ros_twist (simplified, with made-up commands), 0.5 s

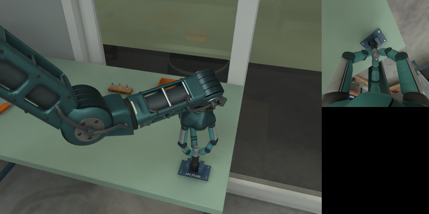R 458 -265 95, -9 -5 -99, -86 -50 11, 19, tips 0 -17 153, 16 9 153, -15 9 153. Base. Camera -105 -427 708, 71 33 -62, 41 -91 -3

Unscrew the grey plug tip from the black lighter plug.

twist: {linear: {x: -0.002, y: 0.000, z: -0.001}, angular: {x: -0.01, y: 0.00, z: 2.02}}
gripper: {position: 0.000}
thumb: {thumb_x: 0.000, thumb_y: 0.021, thumb_z: -0.011}
index: {index_x: -0.025, index_y: -0.013, index_z: -0.014}
middle: {middle_x: 0.025, middle_y: -0.015, middle_z: -0.014}
cmd_vel: {linear: {x: 0.000, y: 0.000}, angular: {z: 0.000}}
